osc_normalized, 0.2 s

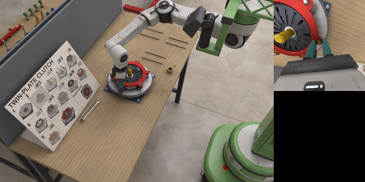R 819 243 108, 0 0 -100, -42 91 0, 24. Base. Camera 345 1072 1250, 26 -56 -79, -91 -42 0

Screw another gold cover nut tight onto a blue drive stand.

[0.001, -0.001, -0.003, 0.001, 0.000, 0.268, 1.00, 0.000, 0.000, 0.000]
